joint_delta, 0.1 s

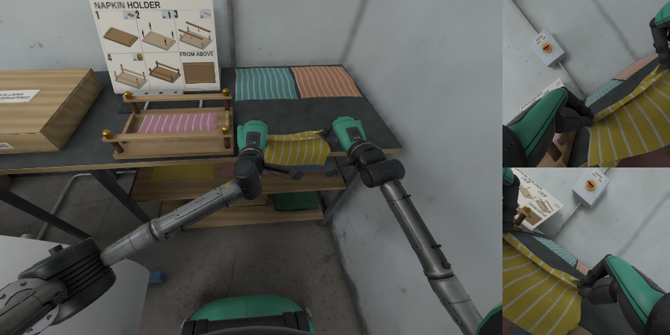R joints 2 27 -1 111 16 -23 10, 581 -267 48, 67 7 -74, 74 9 67, 0, tips 16 39 125, 25 46 124, 4 47 126, -10 43 56, -22 42 51. L joints 41 15 -65 97 -37 -60 76, 577 -65 48, 66 -11 -74, -74 9 -67, 0, tips 13 -41 126, 23 -52 126, 3 -52 126, -10 -43 56, -22 -42 51. Torso joints 225. Base. Head -4 44. Camera 144 -6 468, 61 -5 -79, -7 -100 1

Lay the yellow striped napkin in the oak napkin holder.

R525499488474502499498501t502524490i495491496m501489494r500499500l501499501 L508493505474508516501501t504472489i497513495m502512493r500500500l501501500 B500500500
